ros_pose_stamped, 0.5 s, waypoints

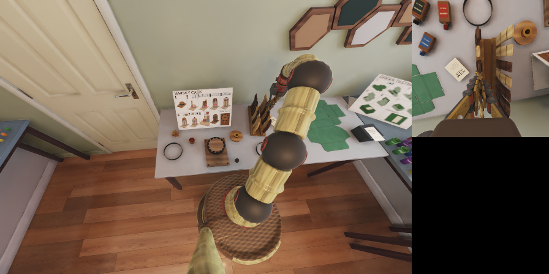R 585 -452 188, 0 0 -100, 34 94 0, 6. Base. Camera 42 168 941, 48 -13 -87, -26 -97 0
pose: {position: {x: 0.5851, y: -0.4520, z: 0.1879}, orientation: {x: -0.171, y: -0.985, z: 0.000, w: 0.002}}
gripper: {position: 0.0061}
base: {forward: 0.0000, left: 0.0000, turn_left: 0.000}

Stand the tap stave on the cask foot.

pose: {position: {x: 0.5818, y: -0.4444, z: 0.3843}, orientation: {x: -0.121, y: -0.993, z: 0.000, w: 0.001}}
gripper: {position: 0.0000}
base: {forward: 0.0000, left: -0.0001, turn_left: 0.000}
